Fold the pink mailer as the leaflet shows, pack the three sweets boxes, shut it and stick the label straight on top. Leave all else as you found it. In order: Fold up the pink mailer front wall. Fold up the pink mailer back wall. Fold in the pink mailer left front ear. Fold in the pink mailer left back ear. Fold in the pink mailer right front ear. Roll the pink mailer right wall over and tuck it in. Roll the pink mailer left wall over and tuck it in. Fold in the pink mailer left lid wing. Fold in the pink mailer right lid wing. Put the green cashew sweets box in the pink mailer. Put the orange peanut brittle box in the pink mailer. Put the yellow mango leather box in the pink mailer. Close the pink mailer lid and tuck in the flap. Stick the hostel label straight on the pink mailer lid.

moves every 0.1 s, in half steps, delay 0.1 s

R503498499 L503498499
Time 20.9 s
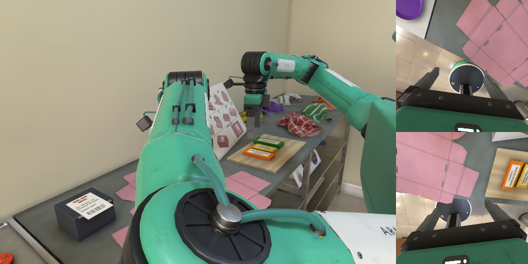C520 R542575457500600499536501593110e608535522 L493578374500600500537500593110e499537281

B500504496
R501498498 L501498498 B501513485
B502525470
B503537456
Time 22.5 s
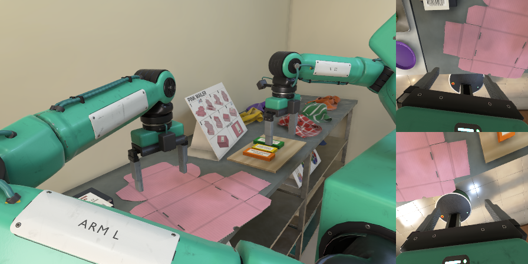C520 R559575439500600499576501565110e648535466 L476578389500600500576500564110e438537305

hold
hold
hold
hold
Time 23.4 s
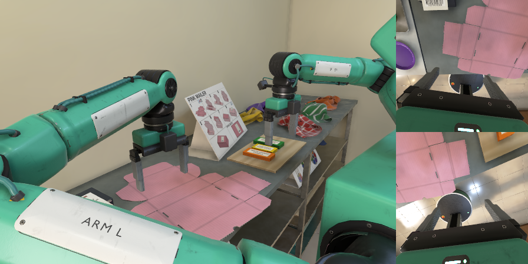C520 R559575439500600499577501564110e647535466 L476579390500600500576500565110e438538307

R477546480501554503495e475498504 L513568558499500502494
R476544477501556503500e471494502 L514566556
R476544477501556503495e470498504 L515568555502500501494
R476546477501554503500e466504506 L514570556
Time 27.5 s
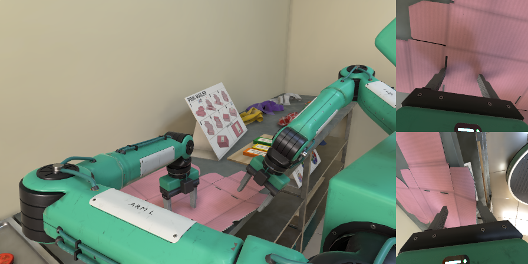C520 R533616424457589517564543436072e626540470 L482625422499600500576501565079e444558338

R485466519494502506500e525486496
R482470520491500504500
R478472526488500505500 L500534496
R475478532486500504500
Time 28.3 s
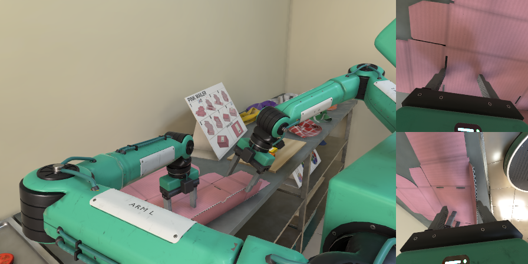C520 R525607433456590504562533429071e632539469 L482625422499600500576501565079e444558338

R467514537491500492500e471508502
R471518534491500492500e471508502
R476520530494500494500
R482516524499496495500
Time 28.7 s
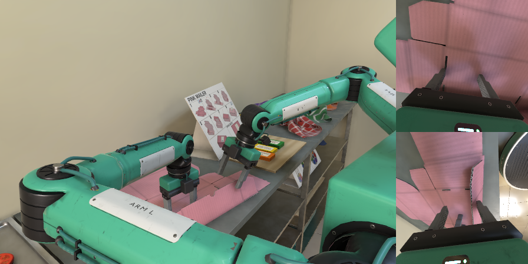C520 R519609441462592496564524427071e627541470 L482625422499600500576501565079e444558338

R495486516506478490500
R506456513514460487500
R505458519516450488500
R496482530513448489500
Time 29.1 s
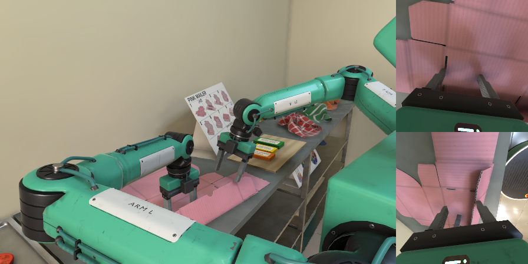C520 R518605445470595494579521443070e624540470 L482625422499600500576501565079e444558338

R489506542510446490500
R486518548509446492500
R485522549509446492500
R485522549509446492500e463516500
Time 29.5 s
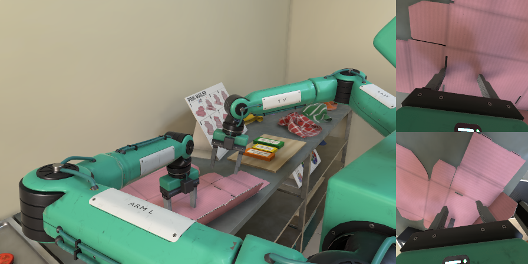C520 R516607454480598492596519480070e620543470 L482625422499600500576501565079e444558338

R484522551509446492500e466514499
R484522551510446494500e466518499
R483522553510446494500e464518498
R483522553509446492500
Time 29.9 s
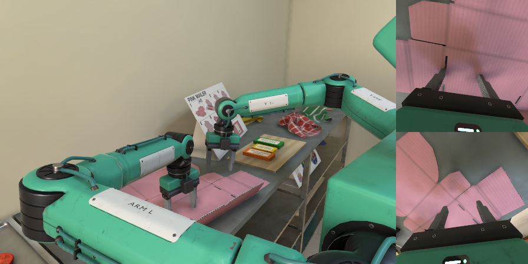C520 R512611465488599493597514522070e613546470 L482625422499600500576501565079e444558338

R483522553509446492500
R484520548508450493500
R492512530506468497500
R497504510
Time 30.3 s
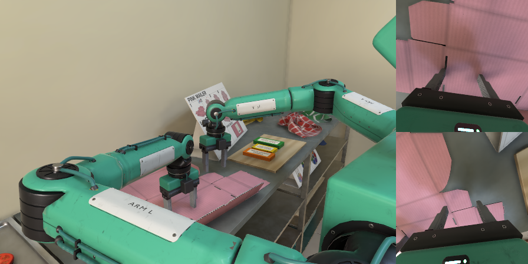C520 R509616476495600496582506557070e604550469 L482625422499600500576501565079e444558338

hold
hold
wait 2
R497502501
R496502502
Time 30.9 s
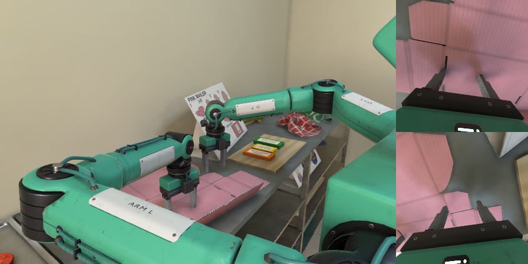C520 R509616476495600497581506558070e604551469 L482625422499600500576501565079e444558338

hold
hold
hold
R490518501
R481534501500498500500
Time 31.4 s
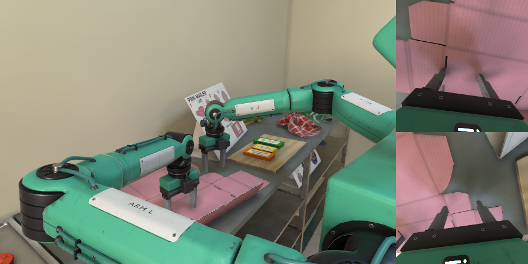C520 R509616477495600497581506558070e603551469 L482625422499600500576501565079e444558338

R484536500
R493526500
R498520499
R498514499
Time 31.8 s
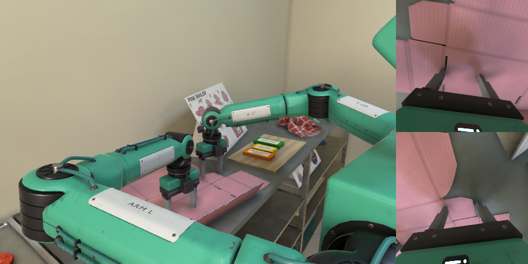C520 R506623477495600496581506559070e600554469 L482625422499600500576501565079e444558338

R500510500
R500512500
hold
hold
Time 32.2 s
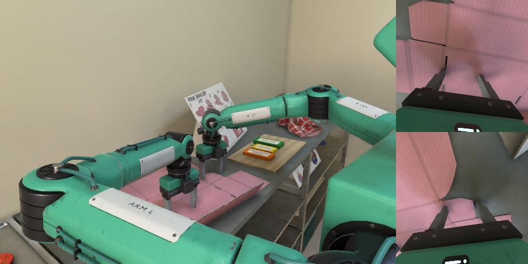C520 R506624477495600497581505559070e600555469 L482625422499600500576501565079e444558338

R496506495
R492502493497500501500
R488502489
R488502489497500501500
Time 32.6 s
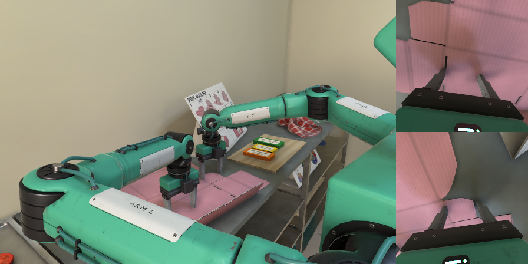C520 R505624476496600497581505559071e599555469 L482625422499600500576501565079e444558338

R492500491490498494500
R494500494480498486500
R494500494478498483500
R495500493478496485500
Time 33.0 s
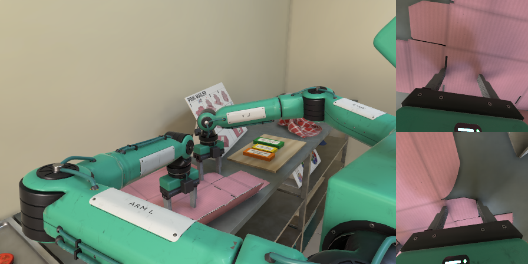C520 R504624476502600490580504559072e595556467 L482625422499600500576501565079e444558338

R497500489485484494500
R500498488492472502500
R500488488495478504500
R496476491
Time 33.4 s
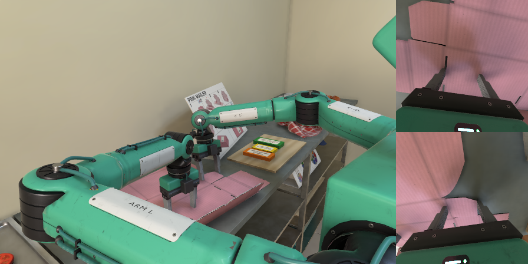C520 R505623475510598481574506567072e590559466 L482625422499600500576501565079e444558338

R490466490497498501500e490482494
R485462487495500497500e479482488
R479462484494502494500e468486484
R476466482492504493500
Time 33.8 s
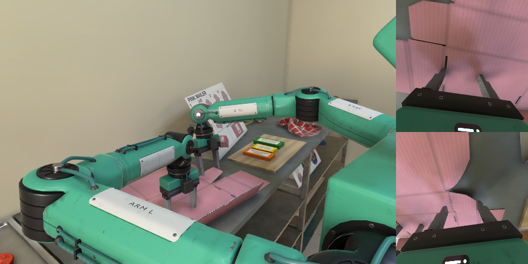C520 R504617474511597480571506570072e589555465 L482625422499600500576501565079e444558338

R476474482491506492500
R478484483490504494481
R481492485495502497500
R482496487498500499460
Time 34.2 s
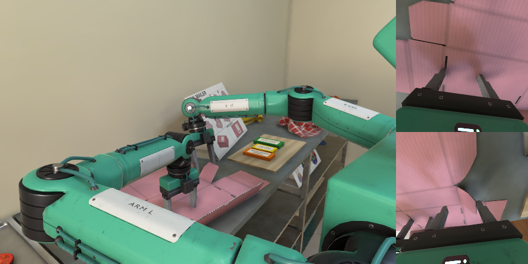C520 R500611470516595474574506567071e581554461 L482625422499600500576501565079e444558338

R486502501505502496477
R489506515510504494500
R495504513507502495500 L500534496
hold
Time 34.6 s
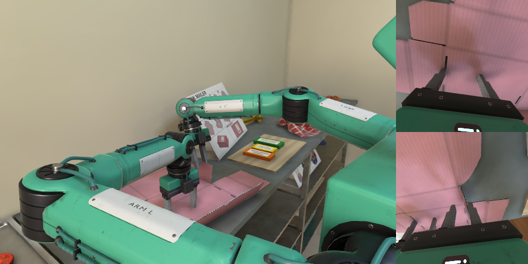C520 R497611470518596477576501565030e577554459 L482625422499600500576501565079e444558338

R499500502
R499500502502500501481
hold
hold
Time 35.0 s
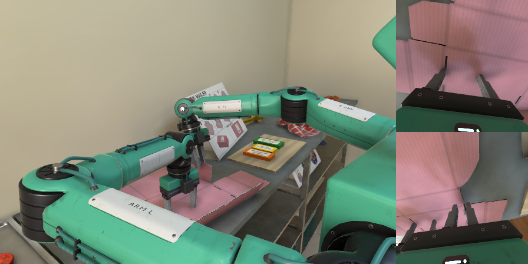C520 R497611471519596478576500566011e576554458 L482625422499600500576501565079e444558338

hold
R500500500498500499489
hold
hold
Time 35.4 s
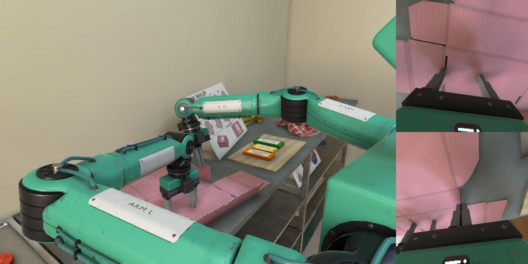C520 R497611471519596478576500566002e576554458 L482625422499600500576501565079e444558338

hold
R503496495504500505500
R508490491509500508500
R514486483512500511500
R520482477514500512500
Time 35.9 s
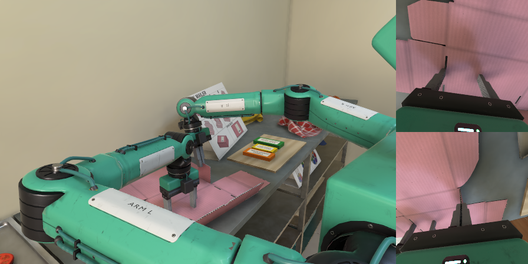C520 R497610471517597481576499565002e580551460 L482625422499600500576501565079e444558338

R525482468514500515500
R528484463518500517500
R532490461520500518500
R533496459520498518500e558472512
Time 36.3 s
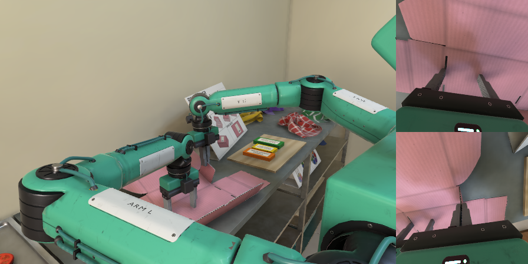C520 R502607465503600497576499565003e593545465 L482625422499600500576501565079e444558338

R534504457520498518500
R531512458520498518500
R529520461518498517500
R525524464516498516500
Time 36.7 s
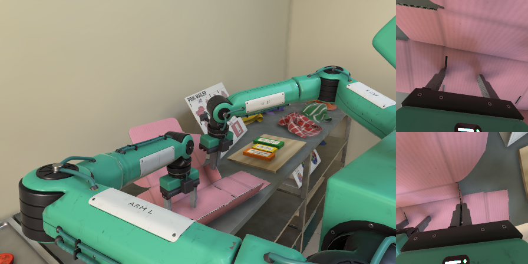C520 R509607458487598515576500565003e606539467 L482625422499600500576501565079e444558338

R520528470515498513500
R517530475512498511500
R511528481508498507500
R508526486
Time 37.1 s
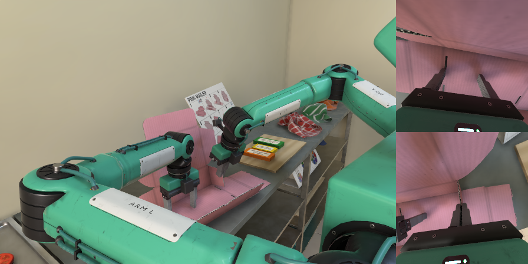C520 R513610453477593528576500565003e612539468 L482625422499600500576501565079e444558338

R503526490498498499500
R501524494e493508500
R498520499e494502499
R496516500e496502500
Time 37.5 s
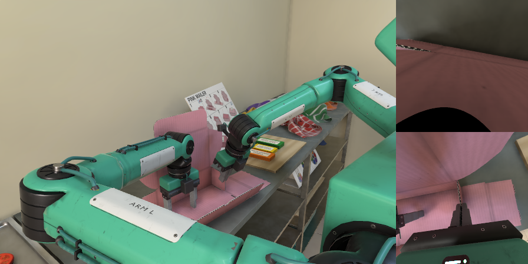C520 R515614450473591531576500565003e612540468 L482625422499600500576501565079e444558338

Re495508501
hold
L500528496497500501495
L497498489
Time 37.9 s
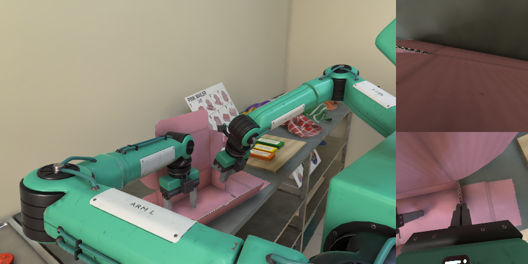C520 R515614450474591531577500564003e612539468 L482625422499600500576501565079e444558338

L496462479498500499491e494478483
L495428472e490460469
L496416463e488458461
R501514498 L493432436500498500500e482468443
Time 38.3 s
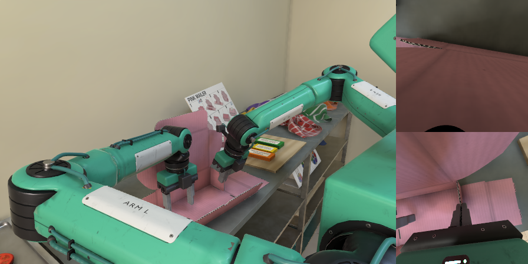C520 R514614450474592530576500565002e612539468 L481617419500600500576500565070e442553334

R501518498 L492446410e476472422
L493458397
R501520498 L493468392
L496484387
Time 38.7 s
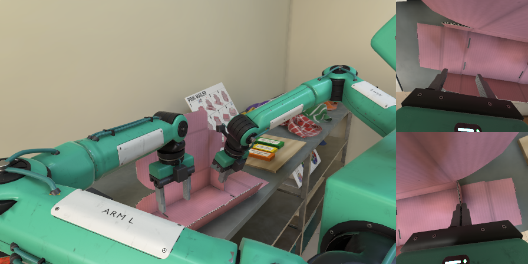C520 R514614450474592530576501565002e612539468 L479604402499600501576500565070e437547318

L498500388
L499520402
L500538424
L502564457e496528467
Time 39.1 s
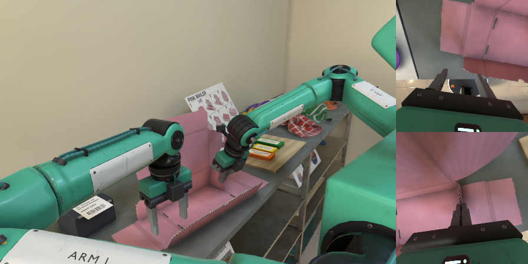C520 R514614450474592530576500565002e612539468 L479604379499600501576500565070e434549297

L500578488e497530498
R503522499 L486548517e496522511
L473504535e500502523
L468474551e501490531
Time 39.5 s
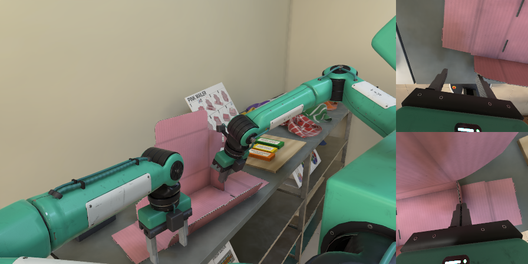C520 R514614450474592530576500565002e612539468 L477617375500600500576500565070e433555293

L472466565e504484549
L496468576e508480567
L521474579
L536486565
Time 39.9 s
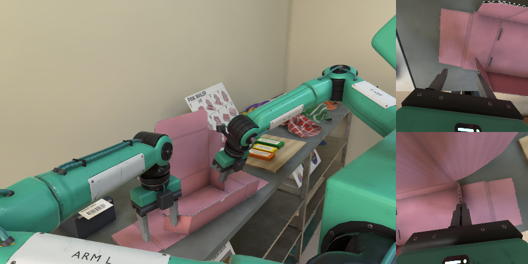C520 R514614450474591531576500565002e612540468 L472611388500600499576500565070e434551303

L545496547
L550504529
L551510516
L549516503
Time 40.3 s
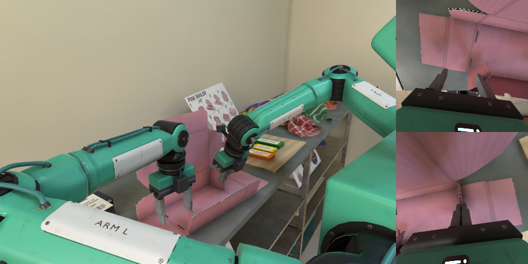C520 R514614450473591530576501565002e612540468 L482609399500600499576501565070e437550317

L539514497
L508502498
L473490503
L449484496e492494470
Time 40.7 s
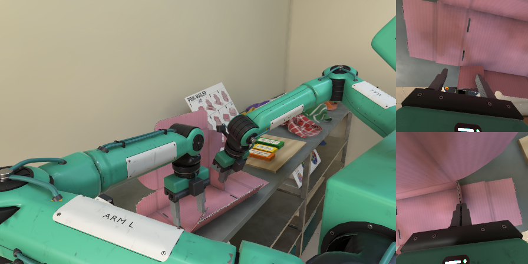C520 R514614450473591530576501565002e612540468 L489612399499600500576501565070e438550321

L438486487503500502484e489492455
L421488494515500513500
L404490510529500526475
L405484524542500536500
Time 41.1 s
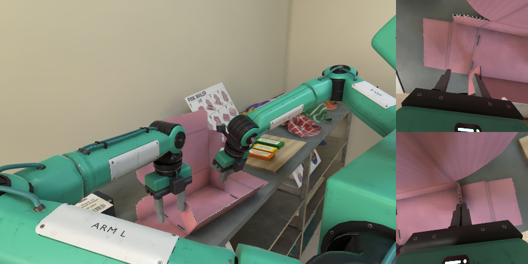C520 R514614450473591530576501565002e612540468 L475609398496600505576500565054e436549312

L415478536548500541484
L421478545550500545500
L427488550548500544493e494518474
L437512558544500537500e497528498
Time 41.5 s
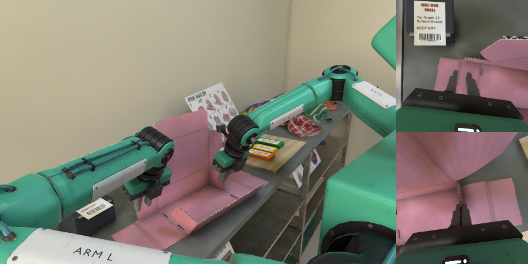C520 R514614450473591530576501565002e612540468 L457605404472590532576500565022e434551301

L450532563534500529500e495536516
L478538547520500518500
L506532522508500507510
L525520489498500496500
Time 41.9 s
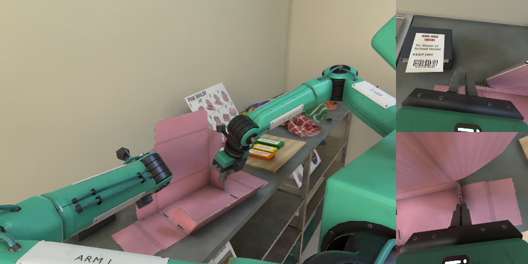C520 R514614450473591531576501565002e612539468 L445609416452569555576500565014e433557303

L533510463488500489525
L544510456477502480500
L555510460469502473519e504478509
L566506478466500471500e507474536
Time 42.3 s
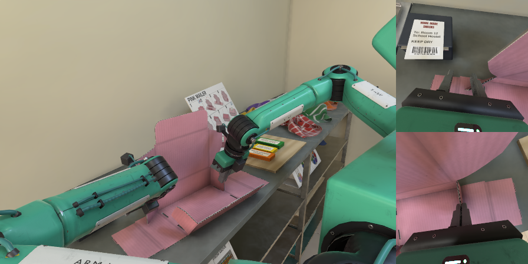C520 R514614450473591531576500565002e612540468 L451613411457576550576500565042e433557301

L574504499468500475510e511480562
L562500520481500485500e511488562
L547500534496500495500e510494554
L538500547505502503500
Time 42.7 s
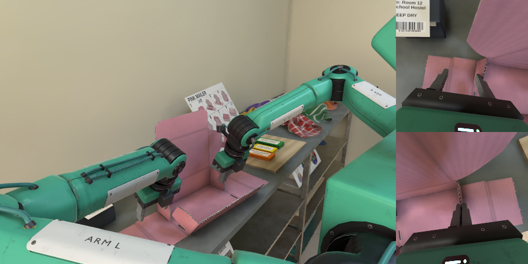C520 R514615450473591531576500565003e612540468 L463614409471590533576501565067e435553310

L528500551506502506500
L512498544
L502498533
L500500504501500498500
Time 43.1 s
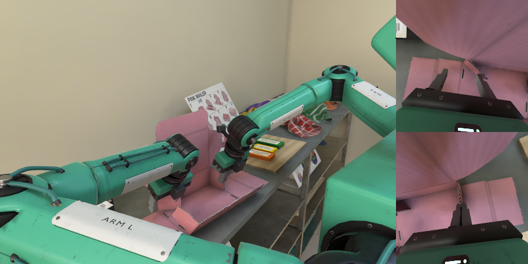C520 R514615450473591531576501565002e612540468 L469614418469588535576501565070e437553321

L500500472499500497500
L489498452494500494500
L477492448489500491500
L465476452485502489500e491486451
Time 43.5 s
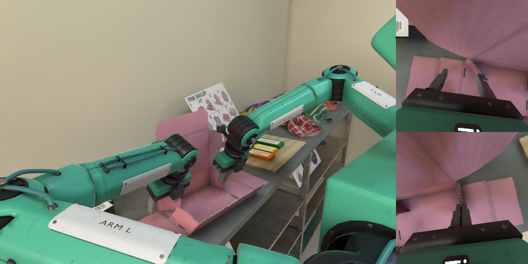C520 R514615450473591531576501565002e612540468 L468614415471590533576500565070e436553317

L461460459482510487500e495478456
L485458466477528491500e498478471
L520462470476548498500e502480492
L542466476477566500500e504482505
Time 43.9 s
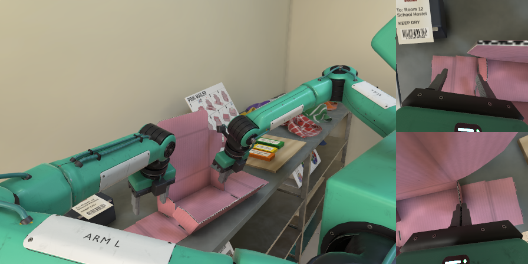C520 R514615450473591531576500565002e612540468 L462607406481595523582502557070e435549308

L548472481477576500497e505486515
L544482488479572500500e503494518
L537490496485564498500e504498521
L532496500488560497500e505500524
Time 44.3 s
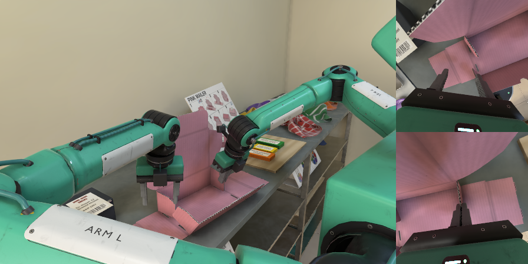C520 R514615450473591531576501565002e612540468 L471601402491599514599508508067e436546310

L531496502488562497500
L531498502488566497500
L533500503488568497497
L532500505486570496500
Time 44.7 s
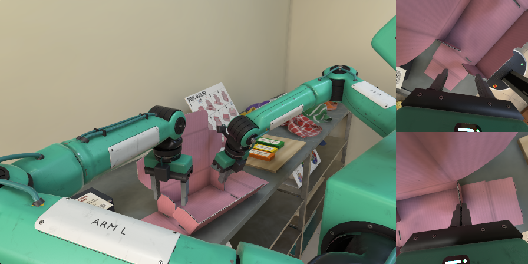C520 R514615450473591531576501565002e612540468 L477600402497600508594506466067e437547315

L528498504488564497500e510500536
L518500501492540498500
L507500500
L501500498500502500500
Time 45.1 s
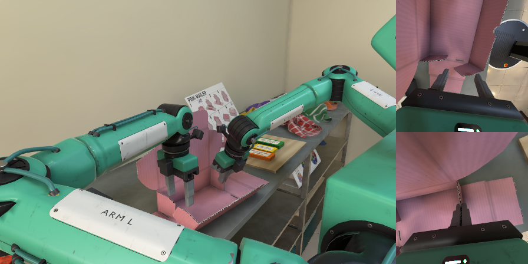C520 R515615450473591531576501565002e612540468 L484600402501600499566498425064e438547321

hold
hold
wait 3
L499500502
hold
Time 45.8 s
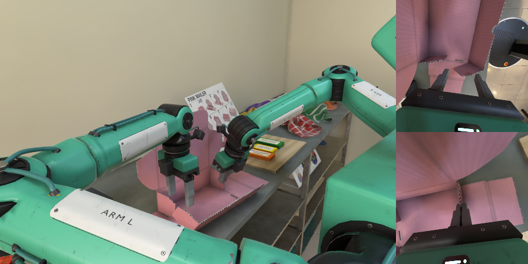C520 R515615450473591531576501565002e612540468 L484600402501600499566498425064e438547321

hold
hold
L508520498500516500500
L515536497500530500500
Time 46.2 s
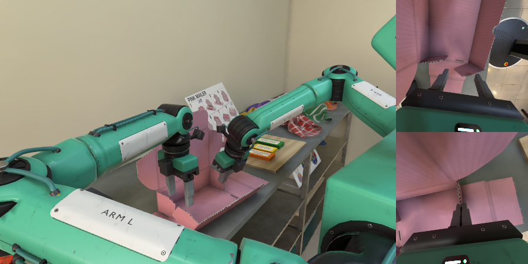C520 R515615450473591531576501565002e612540468 L484601403501600499565499424064e438547321

L513536498500522500500
L503524502
L493514508500502500500
L483514518
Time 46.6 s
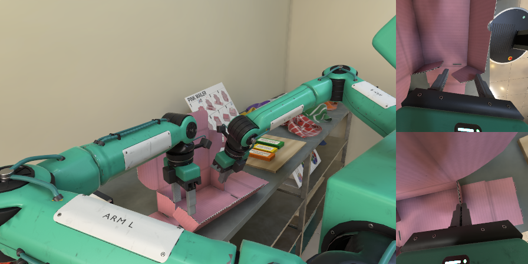C520 R515615450473591531576501565002e612540468 L486606402501600498554498416065e438551323

L476516525
L475520527e500510507
L479524525e503508511
L481528521e500510504
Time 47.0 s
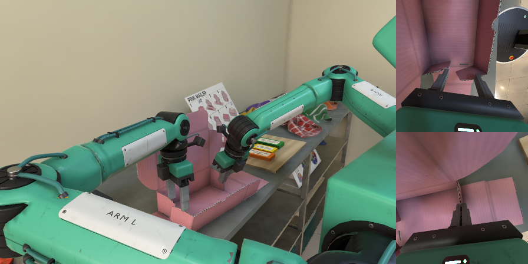C520 R515615450473591531576501565002e612540468 L482606407501600497554497416064e439551325

L490530513
L499530502
L504528498
hold
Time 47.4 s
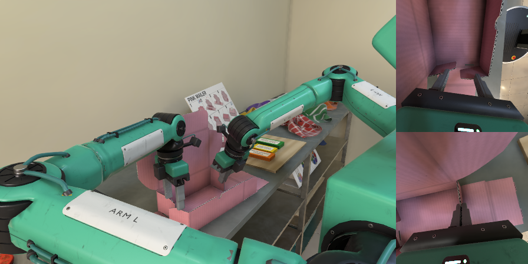C520 R515615450473591531576501565002e612540468 L479608410501600497553497415062e439552327

hold
R499502502498498496510
R495488504496498495524
R487482499
R484490488499500502518
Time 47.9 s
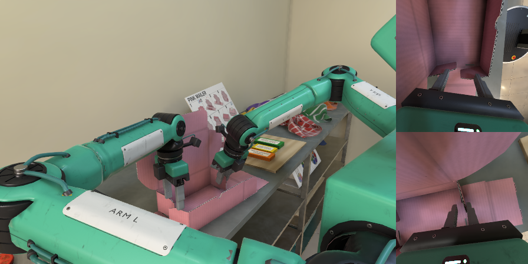C520 R514614451475592529576500565027e612539468 L479608410501600497553497415062e439552327

R472496481496500511500
R462496478491500520500 L506526494503498499500
R459494479487500527500
R460494481486500529500
